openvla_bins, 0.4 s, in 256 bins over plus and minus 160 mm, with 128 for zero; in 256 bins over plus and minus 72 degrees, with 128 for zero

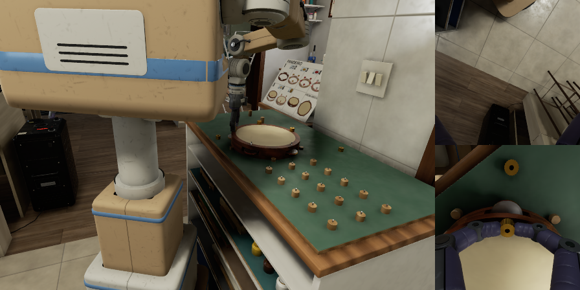R 66 -57 1026, -3 91 40, 23 -39 89, 11, tips 0 -14 130, 0 13 130. L -477 -110 937, -3 92 40, -62 30 -73, 126, tips 0 101 126, 0 -101 129. Base. Camera 1290, 3 -92 -40

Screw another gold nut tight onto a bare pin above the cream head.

128 129 127 129 98 115 31 128 112 137 128 151 143 128 128 128 128 128 128 255 128 128 128 128 128 128 128 128 128
